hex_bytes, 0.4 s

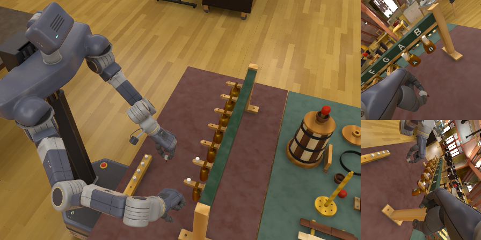R -20 951 439, 32 94 -11, 33 0 95, 18, tips 15 24 125, 15 70 125, 6 43 74, -10 40 66, -22 39 60. L -56 1045 728, 0 100 0, -93 0 36, 2, tips 15 -35 124, 16 -60 125, 7 -45 64, -10 -42 57, -22 -41 52. Base. Camera 1256, 0 75 66, 100 0 0

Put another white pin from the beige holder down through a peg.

800800800800800800D068008008008008008008008008008008008008008008005A555E4F980F7F67E6FE8800800800800800800800800800800800800800800800800800800
